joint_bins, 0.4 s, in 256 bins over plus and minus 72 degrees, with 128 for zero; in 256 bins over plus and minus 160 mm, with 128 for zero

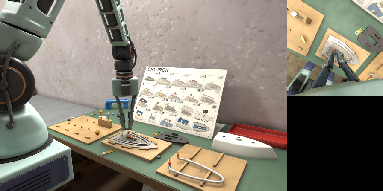R joints 20 24 29 124 -20 36 -24, 418 37 916, 0 0 -100, 74 -68 0, 12. Torso joints 369. Base. Camera -108 -480 1204, 75 62 -23, 63 -78 -2

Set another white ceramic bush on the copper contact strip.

128 128 128 128 128 128 128 0 128 128 128 128
